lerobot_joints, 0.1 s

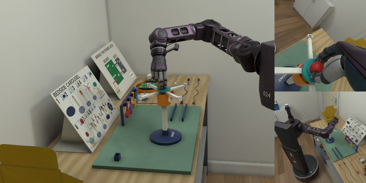R joints 58 107 -55 106 132 -72 -62, 323 -395 263, 0 1 -100, 51 86 1, 25, tips 13 20 105, 20 57 106, 6 57 106, -8 34 55, -18 33 50. Torso joints 629. Base. Camera 1028 799 730, -41 -85 -34, -88 46 -7
{"j1.pos": 57.6, "j2.pos": 106.9, "j3.pos": -54.6, "j4.pos": 106.1, "j5.pos": 132.1, "j6.pos": -72.1, "j7.pos": -62.1, "grip.pos": 31, "thumb_x.pos": 13.2, "thumb_y.pos": 19.8, "thumb_z.pos": 105.0, "index_x.pos": 19.8, "index_y.pos": 57.5, "index_z.pos": 105.6, "middle_x.pos": 5.6, "middle_y.pos": 57.3, "middle_z.pos": 106.0, "ring_x.pos": -8.1, "ring_y.pos": 33.9, "ring_z.pos": 55.2, "little_x.pos": -18.3, "little_y.pos": 33.2, "little_z.pos": 49.7, "t1.pos": 629.0, "forward.pos": 0.0, "left.pos": 0.0, "turn_left.pos": 0.0}

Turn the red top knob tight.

{"j1.pos": 57.4, "j2.pos": 106.8, "j3.pos": -54.3, "j4.pos": 106.0, "j5.pos": 131.7, "j6.pos": -72.4, "j7.pos": -61.9, "grip.pos": 12, "thumb_x.pos": 13.0, "thumb_y.pos": 25.5, "thumb_z.pos": 103.5, "index_x.pos": 19.8, "index_y.pos": 55.6, "index_z.pos": 105.3, "middle_x.pos": 5.1, "middle_y.pos": 53.6, "middle_z.pos": 104.4, "ring_x.pos": -8.1, "ring_y.pos": 33.2, "ring_z.pos": 55.3, "little_x.pos": -18.2, "little_y.pos": 33.4, "little_z.pos": 49.2, "t1.pos": 629.0, "forward.pos": 0.0, "left.pos": 0.0, "turn_left.pos": 0.0}
